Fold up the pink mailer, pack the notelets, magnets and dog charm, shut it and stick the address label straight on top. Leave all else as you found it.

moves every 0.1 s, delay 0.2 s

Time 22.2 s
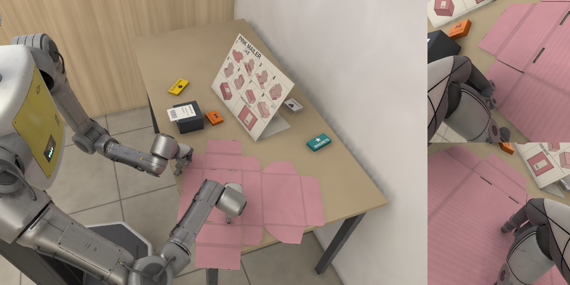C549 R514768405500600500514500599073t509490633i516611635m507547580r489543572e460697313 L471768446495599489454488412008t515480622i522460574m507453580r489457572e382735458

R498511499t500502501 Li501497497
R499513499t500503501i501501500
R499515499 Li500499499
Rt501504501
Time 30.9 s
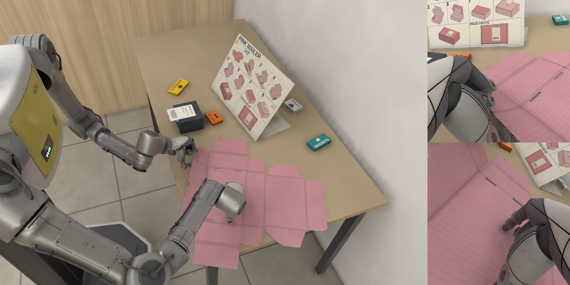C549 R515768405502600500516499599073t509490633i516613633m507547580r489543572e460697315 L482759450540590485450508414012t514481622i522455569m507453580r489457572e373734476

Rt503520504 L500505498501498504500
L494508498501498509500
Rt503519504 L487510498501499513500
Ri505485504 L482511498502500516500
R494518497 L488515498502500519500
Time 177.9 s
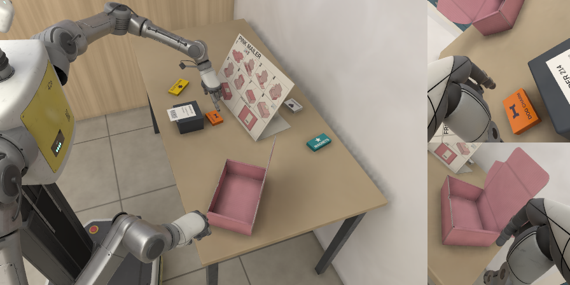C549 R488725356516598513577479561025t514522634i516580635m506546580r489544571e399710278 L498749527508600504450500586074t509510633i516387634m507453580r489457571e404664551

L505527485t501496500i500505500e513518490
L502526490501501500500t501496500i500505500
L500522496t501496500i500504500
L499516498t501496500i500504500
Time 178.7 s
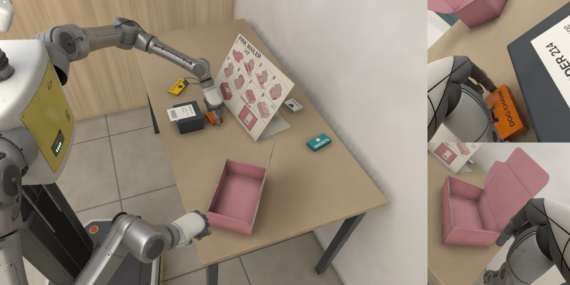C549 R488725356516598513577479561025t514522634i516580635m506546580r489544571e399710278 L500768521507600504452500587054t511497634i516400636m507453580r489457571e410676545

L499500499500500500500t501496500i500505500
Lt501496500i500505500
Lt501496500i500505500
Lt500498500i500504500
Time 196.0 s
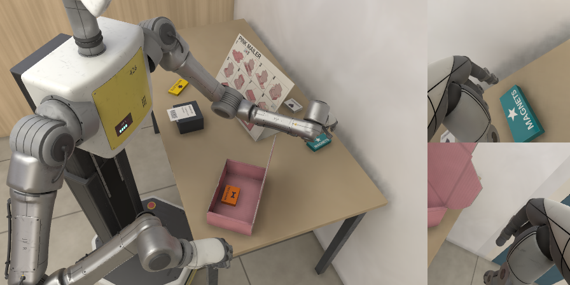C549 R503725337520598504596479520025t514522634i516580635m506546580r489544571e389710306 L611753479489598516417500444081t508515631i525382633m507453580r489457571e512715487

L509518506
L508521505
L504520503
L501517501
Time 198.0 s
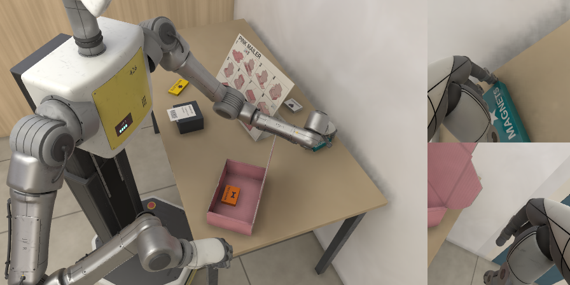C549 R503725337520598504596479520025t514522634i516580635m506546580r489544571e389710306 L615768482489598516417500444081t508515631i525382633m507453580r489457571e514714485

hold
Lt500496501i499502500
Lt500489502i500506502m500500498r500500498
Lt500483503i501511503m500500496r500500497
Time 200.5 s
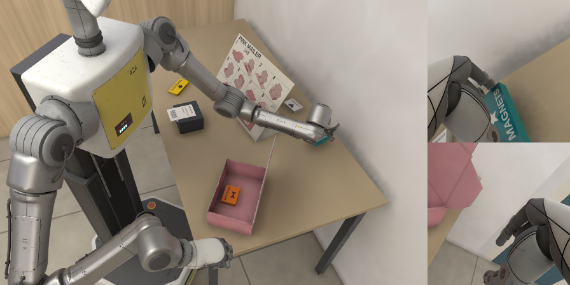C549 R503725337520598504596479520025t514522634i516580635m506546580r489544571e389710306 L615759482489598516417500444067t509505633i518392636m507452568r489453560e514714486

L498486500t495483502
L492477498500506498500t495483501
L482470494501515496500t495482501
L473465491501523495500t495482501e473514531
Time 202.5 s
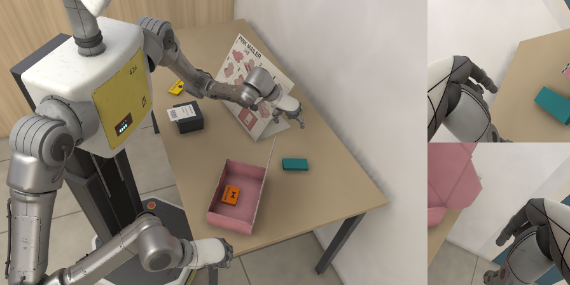C549 R503725337520598504596479520025t514522634i516580635m506546580r489544571e389710306 L572725468518597514407512535051t511493634i516398635m507453580r489457571e482721522

Lt501496500i500506500
Lt501496500i500506500
Lt501496500i500505500
Li500505500
Li500505500
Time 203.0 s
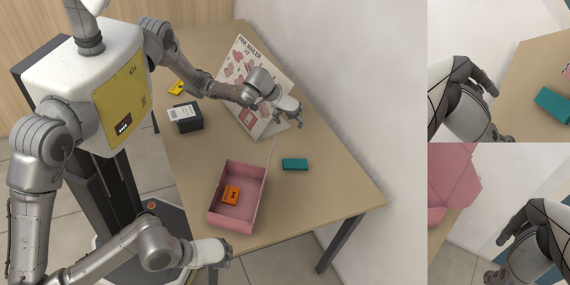C549 R503725337520598504596479520025t514522634i516580635m506546580r489544571e389710306 L572725468518597514407512535039t513486634i516409635m507453580r489457571e483721522

Lt500499500i500505500
Lt500499500i500505500
Lt500499500i500505500
Lt500498500i500505500
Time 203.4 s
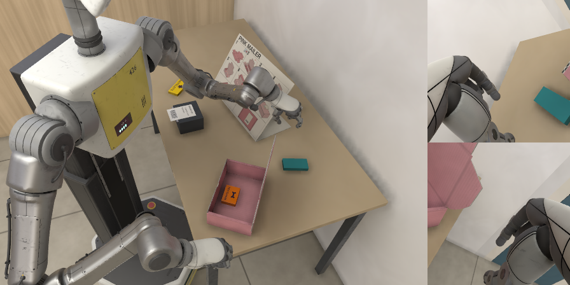C549 R503725337520598504596479520025t514522634i516580635m506546580r489544571e389710306 L572725468518597514407512535035t513484634i516414635m507453580r489457571e483721522

Li500505500
Lt500497500i500505500
Lt501497500i500505500
Lt501496500i500505500
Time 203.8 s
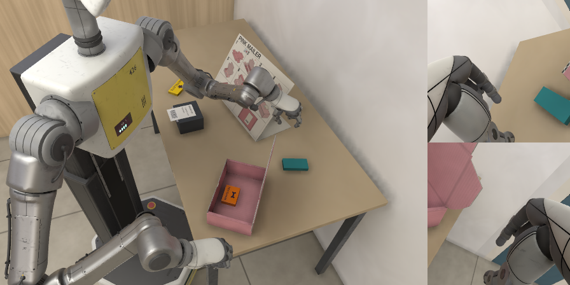C549 R503725337520598504596479520025t514522634i516580635m506546580r489544571e389710306 L572725468518597514407512535030t513483634i516420635m507453580r489457571e483721522

Li500505500
Lt501496500i500505500
Li500505500
Lt501496500i500505500
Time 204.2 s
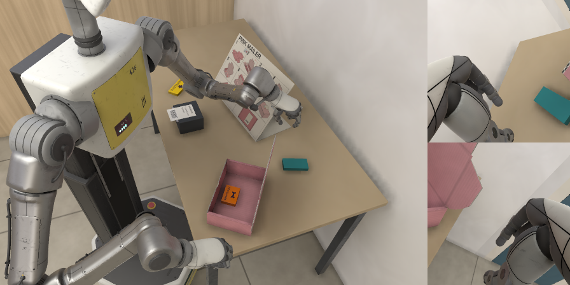C549 R503725337520598504596479520025t514522634i516580635m506546580r489544571e389710306 L572725468518597514407512535022t514478634i516427635m507453580r489457571e483721522

Lt500497501i500505500
Lt500496501i500505500
Lt501496500i501505500
Lt501494500i501505500
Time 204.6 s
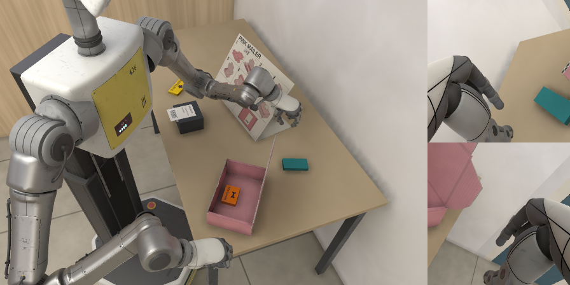C549 R503725337520598504596479520025t514522634i516580635m506546580r489544571e389710306 L572725468518597514407512535016t514474634i517432636m507453580r489457571e483721522

Lt501494500i501505500
Lt501495500i500505500
Lt501495500i500505500
Lt501495500i500505500
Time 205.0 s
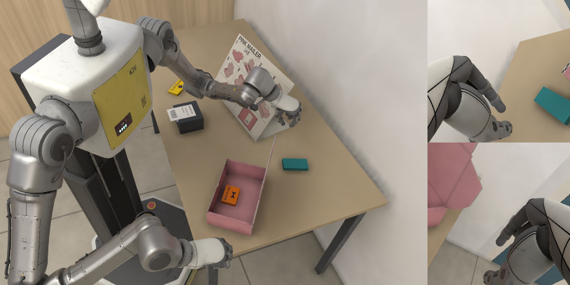C549 R503725337520598504596479520025t514522634i516580635m506546580r489544571e389710306 L572725468518597514407512535006t516468634i518439636m507453580r489457571e483721522

Lt501495500i501504500
L499500500500501500500t500498500i499497500
L502503496500507501500t500503500i499490500
L505506492501515503500t499507500i498486500
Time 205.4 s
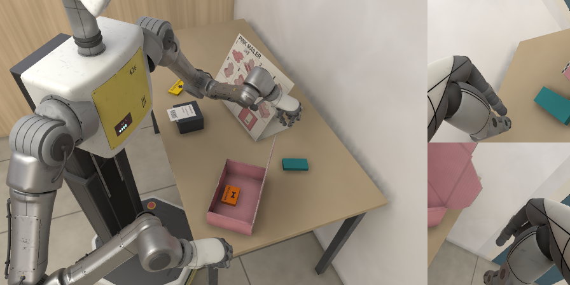C549 R503725337520598504596479520025t514522634i516580635m506546580r489544571e389710306 L572725468518597514407512535000t516462634i518444636m507453580r489457571e483721522

L508510488501521504500t499510500i499486500
L510512485501525505500t498511500i499488500
L510513484501527506500t498511500i500489500
L510513484500528506500t498511500i500489500
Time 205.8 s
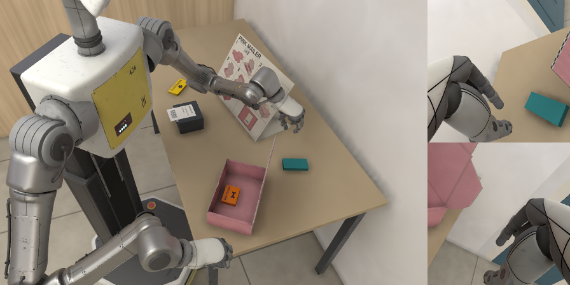C549 R503725337521598504596479520025t514522634i516580635m506546580r489544571e389710306 L574729463517598512418507557013t515470634i516429636m507453580r489457571e486717526

L509514486500528505500t498511500i500489500
L508516489501527504500t498511500i500489500
L506519492501525503500t498511499i500489499
L503522495501524503500t498511499i500489499
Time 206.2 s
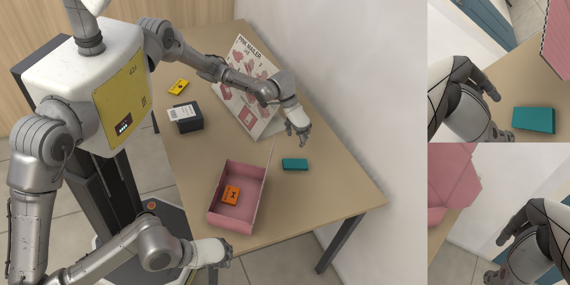C549 R503725337520598504596479520025t514522634i516580635m506546580r489544571e389710306 L579736457513599508447500585034t513484635i516414636m507453580r489457571e497708531

L502524497502524503500t499510500i500490500e518490496
L502524498502524502500t499506500i500494500e518492492
L502521498502520502500
L502515498501515502500
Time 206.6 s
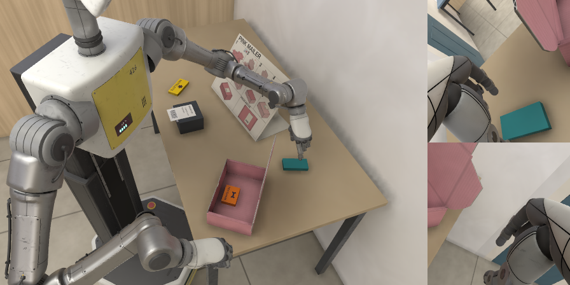C549 R503725337520598504596479520025t514522634i516580635m506546580r489544571e389710306 L581746454511599507482495598055t511497634i516400635m507453580r489457571e505702531

L500508499501508501500
L499502500500503500500
L499498500
hold
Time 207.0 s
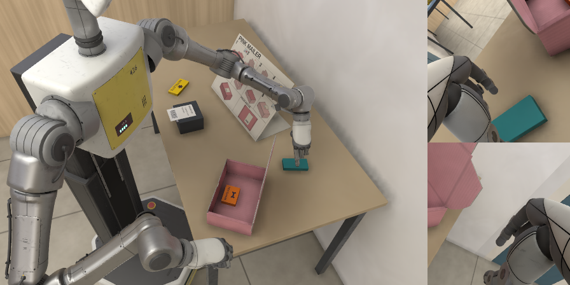C549 R503725337520598504596479520025t514522634i516580635m506546580r489544571e389710306 L581752454510599507501493600056t511498634i516400635m507453580r489457571e510700528

hold
Le494516486
Le487530473
Le485534466
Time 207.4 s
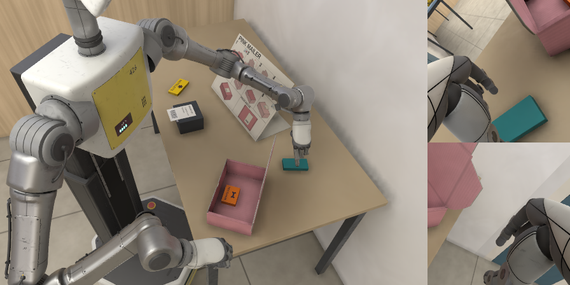C549 R503725337520598504596479520025t514522634i516580635m506546580r489544571e389710306 L582752454511599506501493600056t511498634i516400635m507453580r489457571e510700528

Le486531462
Le488528458
Le490525456
Le492521454
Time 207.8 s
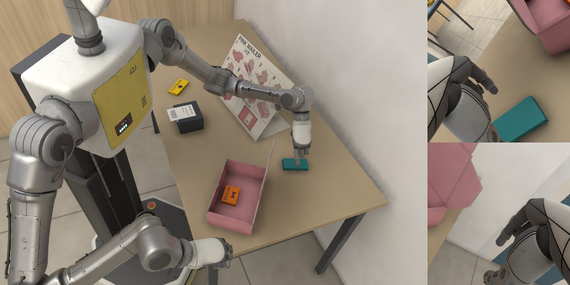C549 R503725337520598504596479520025t514522634i516580635m506546580r489544571e389710306 L582752454511599506501494600056t511498634i516400635m507453580r489457571e504713516

Le494517452
Le496511457
hold
hold
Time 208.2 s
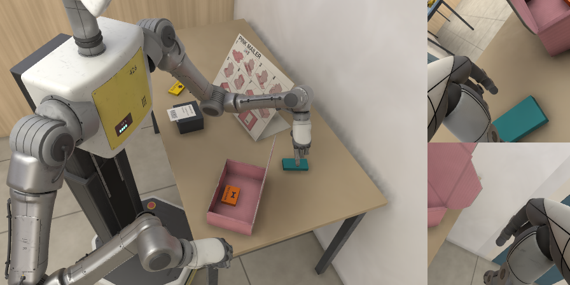C549 R503725337520598504596479520025t514522634i516580635m506546580r489544571e389710306 L581752454511599505501494600056t511498634i516400635m507453580r489457571e499722497

hold
L501507501500500500500t500499500i500503500
L502516500499500500500t501496500i500506500
L502521500498500500500i500506500e497502495
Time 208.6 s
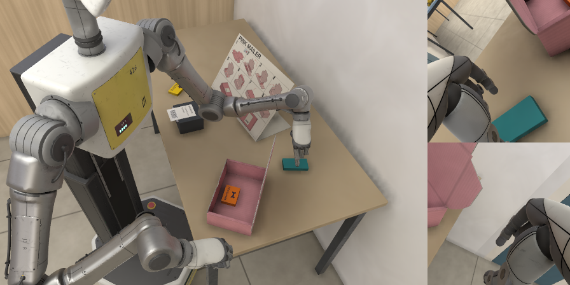C549 R503725337520598504596479520025t514522634i516580635m506546580r489544571e389710306 L581752454510599506501494600056t511498634i516400635m507453580r489457571e499724491

L502523500497500500500t501495500i500506500
L501521500t501495500i500506500
L500517501i500506500
L499513501t501496500i500506500
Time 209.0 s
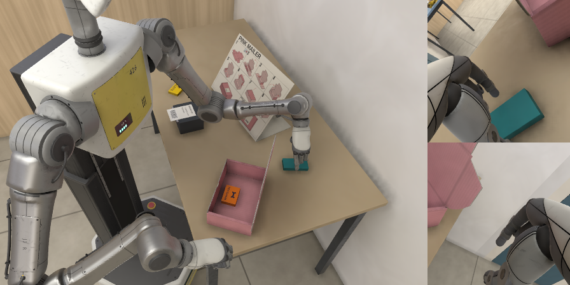C549 R503725336520598504596479520025t514522634i516580635m506546580r489544571e389710306 L583762453510599503501497600047t511493634i516407635m507453580r489457571e498724490

L499510501t501496500i500505500
Li500505500
Lt501497500i500505500
L499501501t500497500
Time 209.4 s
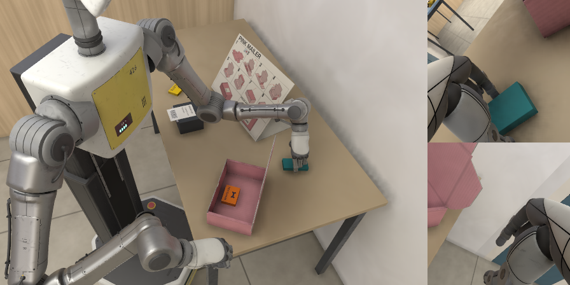C549 R503725337521598504596479520025t514522634i516580635m506546580r489544571e389710306 L583767453510599503501497600039t512488634i516414635m507453580r489457571e497725490

Li500505500
Lt500498500i500505500
Lt500498500
Lt501497500i501505500
Lt501497500i501505500
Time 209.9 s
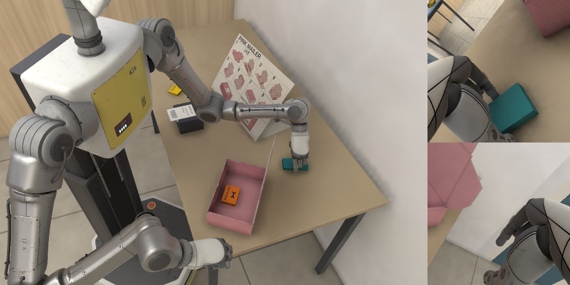C549 R503725336521598505596479520025t514522634i516580635m506546580r489544571e389710306 L583767453510599502501497600034t513485634i516416635m507453580r489457571e497725490

Lt501497500
Lt500497500i500505500
Lt500499500i501503500
Lt500494500i501508499m500500498r500500499
Lt501488499i502514498m500500496r500500497
Lt501487498i502515497
Lt501486498i502517497m500500497r500500497
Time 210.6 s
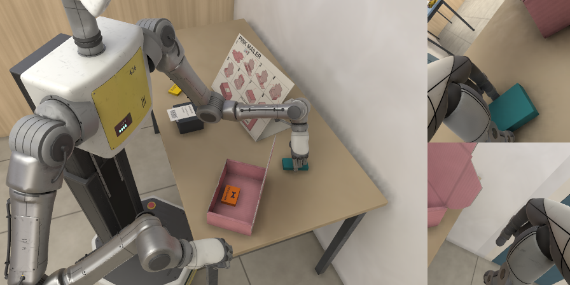C549 R503725336521598505596479520025t514522634i516580635m506546580r489544571e389710306 L583767453510599502501497600029t513481634i516418635m507453579r489457570e497725490

Lt501486497m500500497r500500497
Lt501486497m500500497r500500497
L499500501t501487497m500500497r500500497
L499493501t501487498m500500497r500499497
L499483501t501487498m500500497r500499497
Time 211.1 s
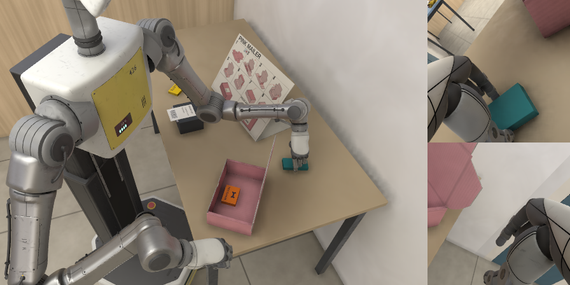C549 R503725336521598505596479520025t514522634i516580635m506546580r489544571e389710306 L583767453510599502501497600028t514480634i516419635m507453574r489457566e497725490

L499474501500499499500t501486498m500500497
L499469501500497498500t501485498m500500497r500499498
L500470502499490494500t501485498m500499498e491505495
L502473502498482489500t501485498r500499499
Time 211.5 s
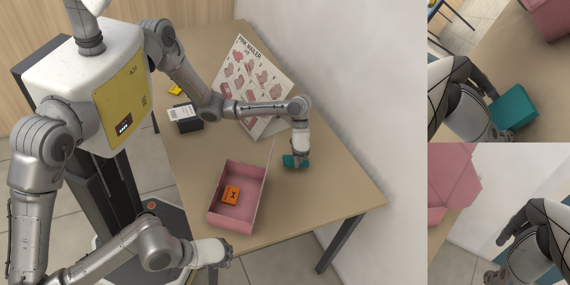C549 R503725337520598504596479520025t514522634i516580635m506546580r489544571e389710306 L583761453511599503501497600028t513481634i516420635m507452570r489456562e497724491

L503475502497477485500t501485498r500498499
L503476503497474483500t501485497e467513499
L500477504497474483500t501485497e467510512
L496477505498476484500t501485497e469508516
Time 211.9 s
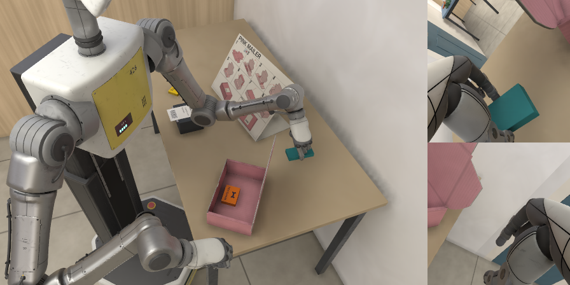C549 R503725337520598504596479520025t514522634i516580635m506546580r489544571e389710306 L584749454524597504477501597029t513481634i516421635m507452568r489454561e489728488

L484479509500480489500t501485498e471506517
L471481513502484494500t501485498e470505511
L464482516503486497500t501485498e472504510
L462482516503487499500t501485498e474503511
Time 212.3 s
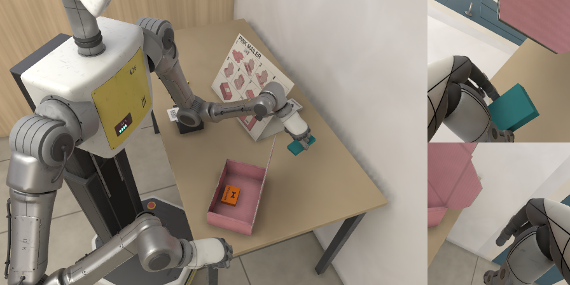C549 R503725337520598505596479520025t514522634i516580635m506546580r489544571e389710306 L583739457541590514446512583029t513481634i516420635m507452568r489453560e476732494

L462482517503487499500t501485498e476502507
L463483517504487499500t501485497i501514497e480500511
L468486514504489500500t501485497e485500510
L475489512503492500500t501485497
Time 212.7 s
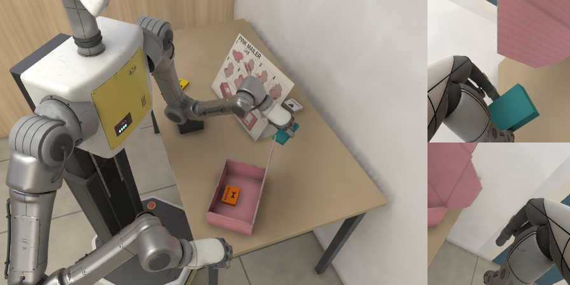C549 R503725337520598505596479520025t514522634i516580635m506546580r489544571e389710306 L567731465540588526430511571029t513481634i516421635m507452568r489453560e463734498

L486494507502495500500t501485498
L495498502501498501500t501485498
Lt501485498
Lt501485498
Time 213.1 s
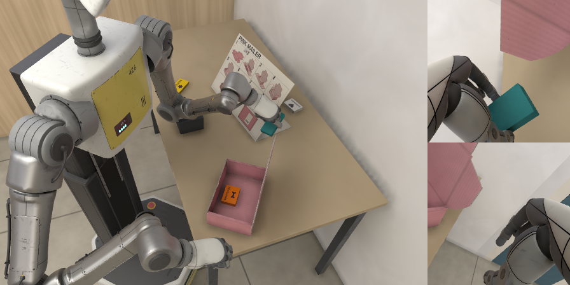C549 R503725337520598504596479520025t514522634i516580635m506546580r489544571e389710306 L556726470537586535422509562029t513481634i516420635m507452568r489453560e457734500

Lt501485498
Lt501485498
Lt501485498 B497501502
Lt501485497 B487502507
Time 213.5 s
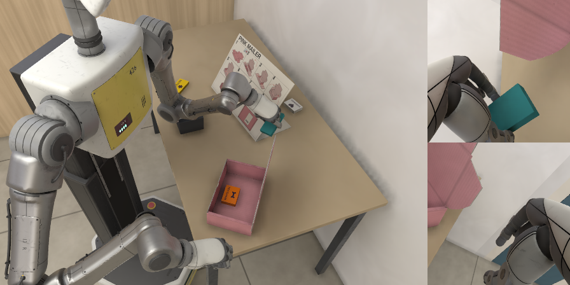C549 R503725337520598504596479520025t514522634i516580635m506546580r489544571e389710306 L556726470536586535421508561029t513481634i516421635m507452568r489453560e457734500

Lt501485497 B473504514
Lt501485497 B460506521
Lt501485498 B450508527
Lt501485498 B444509531
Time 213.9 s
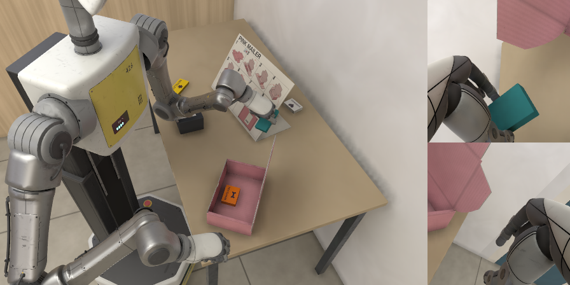C549 R500726343520598506595479523025t514522634i516580635m506546580r489544571e387710309 L549727478535586536420507559029t513481634i516420635m507452568r489453560e451734504

Lt501485498 B441509532
Lt501485498 B442509532
Lt501485498 B447508529
Lt501485498 B455507525
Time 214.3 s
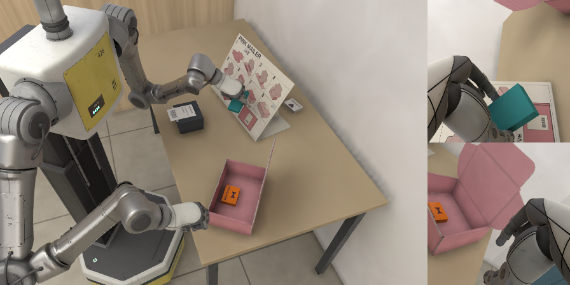C549 R484725368520598507592479533025t514522634i516580635m506546580r489544571e375710323 L518726507531586539414508550029t513481634i516421635m507452568r489453560e417734523

Lt501485497 B466505519
Lt501485497 B480503511
Lt501485497 B493501504
Lt500485498
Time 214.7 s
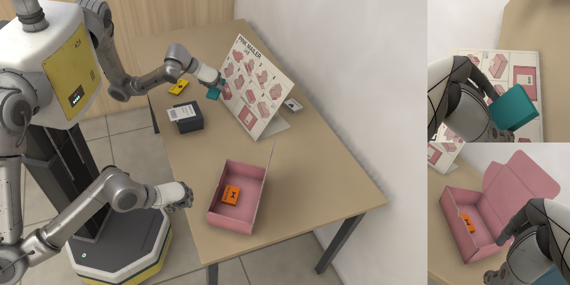C549 R474725381520598508590479538025t514522634i516580635m506546580r489544571e370710328 L501726522529586541411509545029t513481634i516421635m507452568r489453560e400734531

Lt500485498
Lt500485498
Lt500485498
Lt500485497
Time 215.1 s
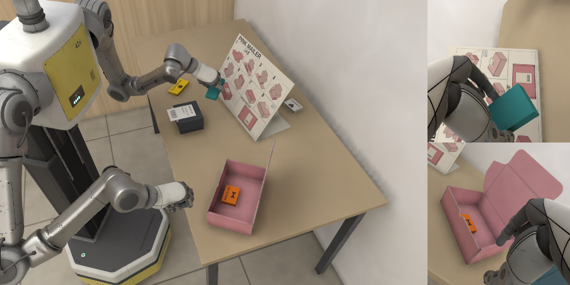C549 R476726380519598509590479538025t514522634i516580635m506546580r489544571e369710329 L502727521528586541411508545029t513481634i516421635m507452568r489453560e398734532

Lt500485497
Lt500485497
Lt500485498
Lt500485498
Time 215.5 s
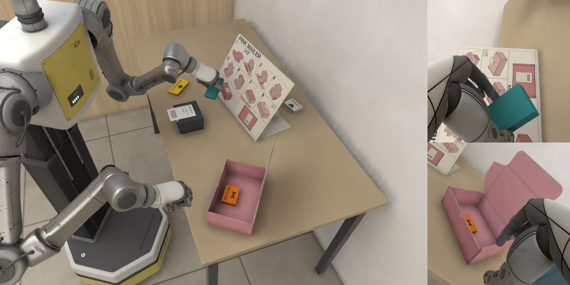C549 R475725381519598508590479538025t514522634i516580635m506546580r489544571e369710329 L501726522529586541411508545029t513481634i516421635m507452568r489453560e398734532

L500499497500503501500t500485498
L504500485499510503500t500485498
L509501471497519506500t500485497
L513502459496526509500t500484497
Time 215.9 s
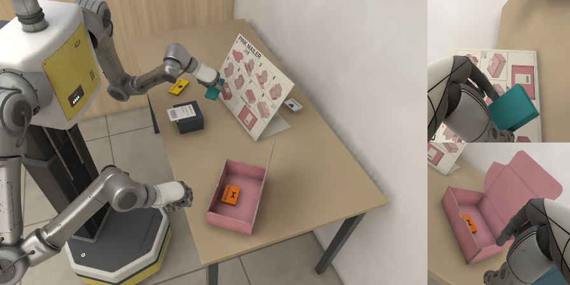C549 R475725381519598508590479538025t514522634i516580635m506546580r489544571e369710329 L501726520529587540413507548029t513481634i516421635m507452568r489453560e399734532

L516502452495531511500t500484497
L517502450495533512500t500485498
L518502449495533512500t500485498e553487501
L518502449495533512500t500485498e554485493
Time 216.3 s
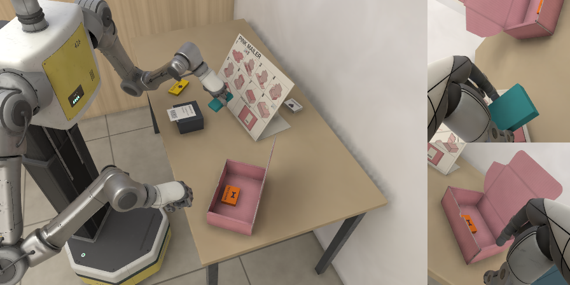C549 R475725381519598508590479538025t514522634i516580635m506546580r489544571e369710329 L508728501529593524438500579029t513481634i516420635m507452568r489453560e413731537

L518501449494533512500t500485497e555482489
L518501449494533511500t500485497e555479485
L516502448494531510500t500485497e552479478
L511503447495523508500t500485498e540483470
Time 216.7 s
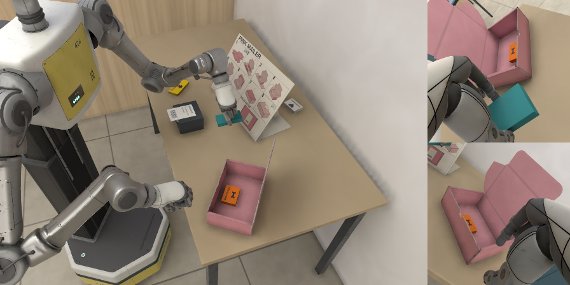C549 R475725381519598508590479538025t514522634i516580635m506546580r489544571e369710329 L516730478519598505483498599029t513481634i516420635m507452568r489453560e436724536

L505504446497515505500t500485498e528489466
L500506445498509502500t500485498e518494465
L498507444498506500500t500485497e511496464
L498507444498505499500t500485497
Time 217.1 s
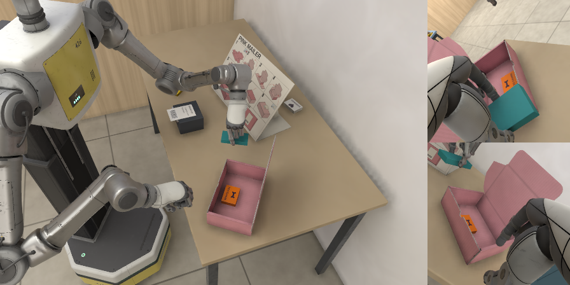C549 R475726381519598508590479538025t514522634i516580635m506546580r489544571e369710329 L519733451508600496515503599029t513481634i516421635m507452568r489453560e455717520

L497508444498504499500t500485497e513490472
L497508445499504500500t499485498i502514498e518486478
L498508445499504500500t499485498e523480482
L498508445498504499500t499485498e526475483
